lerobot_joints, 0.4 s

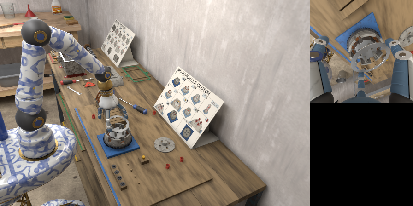R joints -16 8 -15 130 -12 38 80, 405 -26 138, 8 -17 -98, 37 -91 18, 136, tips 0 -88 143, 63 35 149, -60 34 149. Torso joints 534. Base. Camera -36 -923 919, 51 66 -56, 82 -57 7
{"j1.pos": -16.4, "j2.pos": 8.3, "j3.pos": -14.6, "j4.pos": 130.3, "j5.pos": -12.4, "j6.pos": 38.1, "j7.pos": 79.7, "grip.pos": 96, "thumb_x.pos": 0.0, "thumb_y.pos": -87.7, "thumb_z.pos": 143.0, "index_x.pos": 62.7, "index_y.pos": 34.6, "index_z.pos": 148.6, "middle_x.pos": -60.3, "middle_y.pos": 34.0, "middle_z.pos": 149.2, "t1.pos": 534.1, "forward.pos": 0.0, "left.pos": 0.0, "turn_left.pos": 0.0}

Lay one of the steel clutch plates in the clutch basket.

{"j1.pos": -18.1, "j2.pos": 10.2, "j3.pos": -15.1, "j4.pos": 132.6, "j5.pos": -17.3, "j6.pos": 33.8, "j7.pos": 84.3, "grip.pos": 85, "thumb_x.pos": 0.0, "thumb_y.pos": -88.5, "thumb_z.pos": 143.1, "index_x.pos": 56.9, "index_y.pos": 33.4, "index_z.pos": 149.8, "middle_x.pos": -54.1, "middle_y.pos": 33.2, "middle_z.pos": 150.2, "t1.pos": 534.1, "forward.pos": -0.1, "left.pos": 0.0, "turn_left.pos": 0.0}
